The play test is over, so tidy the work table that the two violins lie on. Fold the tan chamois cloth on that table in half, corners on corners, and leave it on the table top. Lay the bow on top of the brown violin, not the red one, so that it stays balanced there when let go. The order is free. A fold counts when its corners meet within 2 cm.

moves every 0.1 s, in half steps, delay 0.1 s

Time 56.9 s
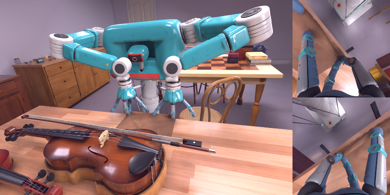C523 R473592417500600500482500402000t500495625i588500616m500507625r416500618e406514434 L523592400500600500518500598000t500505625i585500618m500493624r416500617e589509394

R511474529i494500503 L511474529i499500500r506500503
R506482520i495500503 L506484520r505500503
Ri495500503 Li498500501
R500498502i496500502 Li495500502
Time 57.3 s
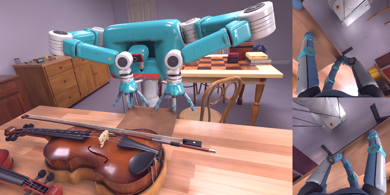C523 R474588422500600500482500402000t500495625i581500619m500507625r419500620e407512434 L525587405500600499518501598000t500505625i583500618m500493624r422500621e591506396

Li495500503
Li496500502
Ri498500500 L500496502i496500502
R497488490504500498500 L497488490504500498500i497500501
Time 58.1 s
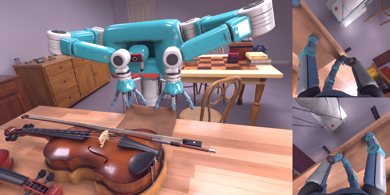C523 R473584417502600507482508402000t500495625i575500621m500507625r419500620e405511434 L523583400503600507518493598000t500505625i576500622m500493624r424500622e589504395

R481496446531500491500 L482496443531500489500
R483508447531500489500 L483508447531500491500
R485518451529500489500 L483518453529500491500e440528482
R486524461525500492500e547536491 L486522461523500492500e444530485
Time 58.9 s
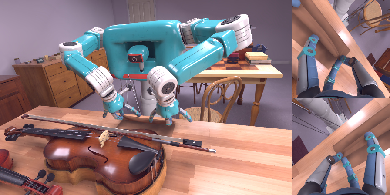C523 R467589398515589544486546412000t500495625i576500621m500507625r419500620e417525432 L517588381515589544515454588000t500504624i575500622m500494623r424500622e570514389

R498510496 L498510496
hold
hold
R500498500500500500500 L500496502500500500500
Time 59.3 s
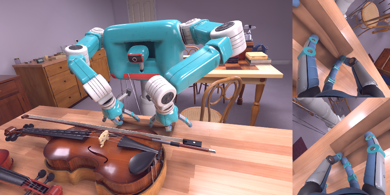C523 R466592397516587547486549414000t500495625i576500621m500507625r419500620e422528432 L517591380516587547514451586000t500504624i575500622m500494623r424500622e566518389

R500498500
hold
hold
Rt500529477i502500500m500463466r495500497 Lt500473478i502500499m500534469r498500499
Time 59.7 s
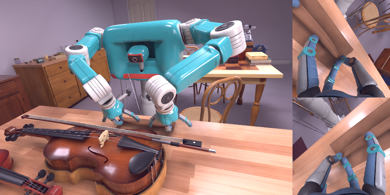C523 R466592397516587547486549414000t500495625i576500621m500507625r419500620e422528432 L517591380516587547514451586000t500504624i575500622m500494623r424500622e566518389

Rt500511489i508500496m500482484r494500496 L502496500t500490490i509500496m500516486r490500495
R500496500t500489497i515500492m500508497r489500492 Lt500512498i516500491m500491498r485500491
Rt500482499i515500490m500518499r487500490 Lt500517499i515500491m500481500r487500491
Rt500479499m500522500r488500490 Lt500521500i511500492m500477502r492500494
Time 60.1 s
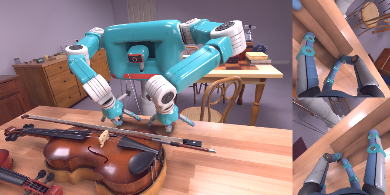C523 R466592397516587547486549414002t500491622i586500617m500507621r414500617e422528432 L517591380516587547514451586002t500509622i585500617m500493620r413500616e566518389

Rt500486501i507500494m500516502 L500498502t500514500i508500493m500484502r494500496
Rt500495500i507500494m500507501 Lt500505500i506500495m500493501
Rm500501501r498500498 Li503500498m500499500
Rt500501500i503500497 Lr495500496
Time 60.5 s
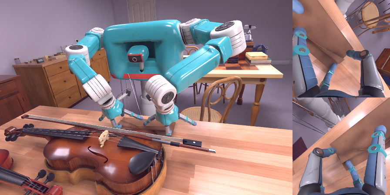C523 R466592397516587547486549414038t500474623i594500611m500526623r407500612e422528432 L517591380516587547514451586038t500526623i595500609m500475623r408500612e566518389

Ri501500499 Li501500500
R500496502r498500498 L500496500r497500497
Rr498500498
R500494500 L500492498
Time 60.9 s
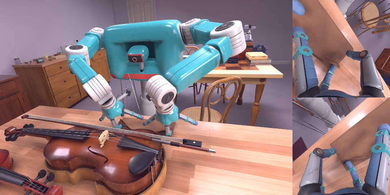C523 R466591397516587547486549414037t500475623i596500609m500525623r409500613e422528432 L517591380516587547514451586037t500525623i596500609m500475623r405500609e566518389

R500492496 L497490494
R497490492r496500497 L497490492
R497488492 L497490492
R497492492494500503500 L499494492492500503500
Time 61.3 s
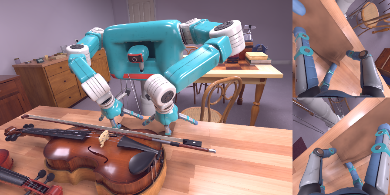C523 R466590395516587547486549414037t500475623i596500609m500525623r410500614e423527432 L516590378516587547514451586037t500525623i595500610m500475623r404500608e566517389

R499498494483500508500r497500497 L501500494476500506500
R500502496473500511500r497500497 L504504496467498509500
R502504496467500509500r497500497 L504506498465498511500
R499506494465500509500r498500498 L501506494465500513500
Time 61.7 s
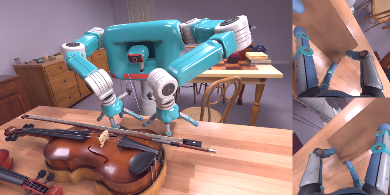C523 R465591393511593534484536408037t500475623i596500609m500525623r407500612e419525432 L516591376511594531515467593037t500525623i595500610m500475623r404500608e570514389

R499506492463500512500e466470503 L499506490465500513500
R497506488465500511500 L497504486467500511500
R494504482465500511500r496500496 L494504482469500511500e515482505
R494502478469500511500 L494504478471500511500e510488503
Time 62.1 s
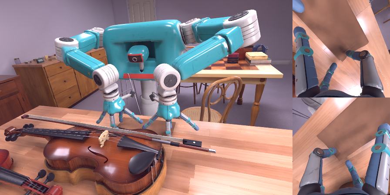C523 R464593390503600508482509402037t500475623i596500609m500525623r408500613e412519433 L516592372502600506517493598037t500525623i595500610m500475623r404500608e577511390

R492500479475500508500 L492502481475500508500
R494500482478500506500 L494500484480500506500
R497504488484500506500 L497502488486500505500
R497502492490500503500 L497502492492500503500
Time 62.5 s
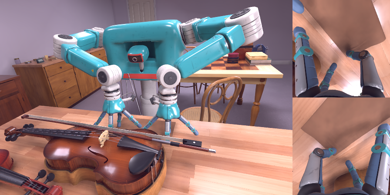C523 R463594385497599490482489402037t500475623i596500609m500525623r408500612e411516433 L514594368497599489517511598037t500525623i595500610m500475623r404500608e579509391

R500500496
hold
L502496502
R500488504 L502486502
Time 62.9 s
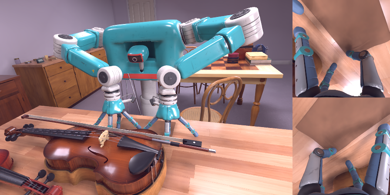C523 R462594384496599487483487402036t500475623i596500609m500525623r408500612e411516433 L514594367496599487518513598037t500525623i595500610m500475623r404500608e579510391

R501472506 L502470504
R494452521502502500500 L515454515502500500500
R486440546506502497500 L535440529508500497500
R480434562510500497500 L550434539510500497500
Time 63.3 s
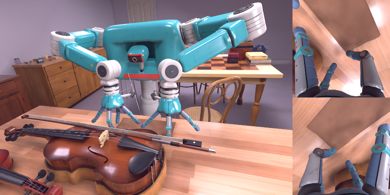C523 R462588387496599488482488402036t500475623i596500609m500525623r408500612e409513433 L516587369496599489517512598037t500525623i595500610m500475623r404500608e581507392

R477432569512498497500e450446521 L552432543512500497500
R477432569514500497500 L554434541512500495500
R478434566514500497500 L554434541512500495500
R483448552510500497500 L541448532510500497500
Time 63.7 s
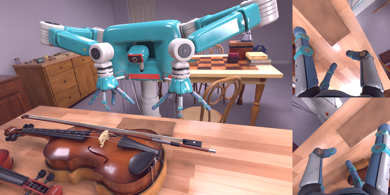C523 R457575400499600496482495402036t500475623i596500609m500525623r408500612e398502437 L526575377499600496518504598037t500525623i595500610m500475623r404500608e593498398

R491474527 L520474516
hold
hold
hold
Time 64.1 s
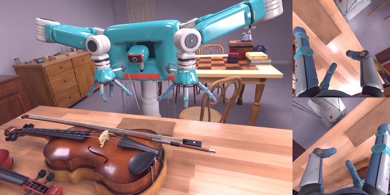C523 R455569406500600500482500402036t500475623i596500609m500525623r408500612e393498440 L532568381500600500518500598037t500525623i595500610m500475623r404500608e598495402

hold
hold
hold
hold
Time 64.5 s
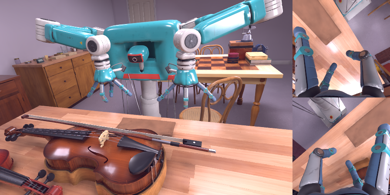C523 R455569406500600500482500402036t500475623i596500609m500525623r408500612e393498440 L532568381500600500518500598037t500525623i595500610m500475623r404500608e598495402

hold
hold
hold
hold
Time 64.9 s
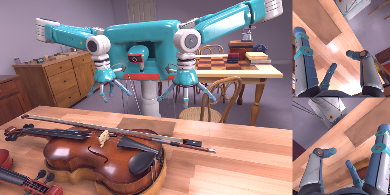C523 R455569406500600500482500402036t500475623i596500609m500525623r408500612e393498440 L532568381500600500518500598037t500525623i595500610m500475623r404500608e598495402

hold
hold
hold
hold
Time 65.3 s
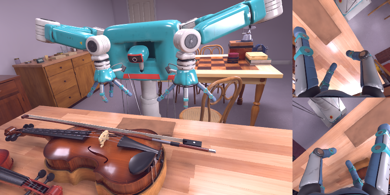C523 R455569406500600500482500402036t500475623i596500609m500525623r408500612e393498440 L532569381500600500518500598037t500525623i595500610m500475623r404500608e598495402

done
